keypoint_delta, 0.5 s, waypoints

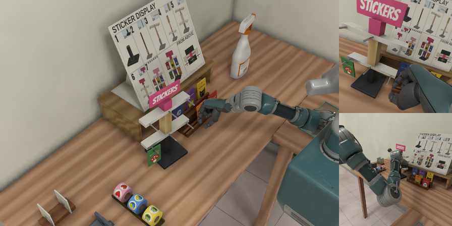R 122 1046 960, -36 92 -15, -66 -14 74, 4, tips 15 33 124, 16 61 125, 6 43 74, -9 40 66, -22 39 59. Base. Camera 1209, 0 72 70, 100 1 0

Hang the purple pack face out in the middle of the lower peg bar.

R467497715523494460513501463i500500500m500501499r500500500l500500500 B500500500
